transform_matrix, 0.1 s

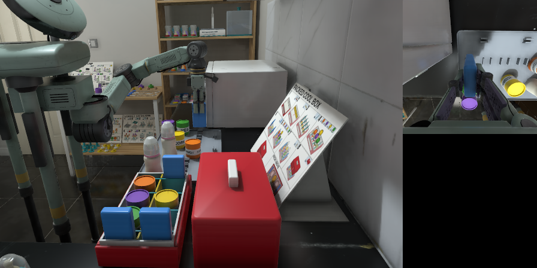R 632 183 125, 0 0 -100, -17 -99 0, 20. Base. Camera 514 -997 451, 10 93 -35, 99 -12 -3
matrix: 0.986 -0.166 -0.002 0.632 -0.166 -0.986 -0.004 0.183 -0.001 0.004 -1.000 0.125; gripper: 0.020
base: 0.000 0.000 0.000

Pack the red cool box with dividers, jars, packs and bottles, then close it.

matrix: 0.986 -0.167 -0.003 0.629 -0.167 -0.986 -0.003 0.174 -0.002 0.003 -1.000 0.170; gripper: 0.010
